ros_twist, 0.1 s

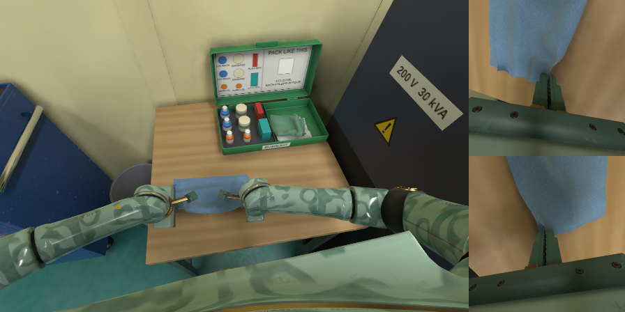R 348 -117 19, 29 -4 -96, 95 -12 29, 2. L 378 128 21, 29 -6 -96, -95 11 -29, 2. Base. Head -11 56. Camera 104 -14 687, 55 -11 -83, -20 -98 0

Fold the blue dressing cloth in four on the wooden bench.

right_twist: {linear: {x: -0.003, y: 0.001, z: 0.003}, angular: {x: 0.00, y: 0.00, z: 0.00}}
right_gripper: {position: 0.004}
left_twist: {linear: {x: 0.002, y: 0.001, z: -0.005}, angular: {x: 0.00, y: 0.00, z: 0.00}}
left_gripper: {position: 0.003}
cmd_vel: {linear: {x: 0.000, y: 0.000}, angular: {z: 0.00}}
head: {pan: 0.00, tilt: 0.00}
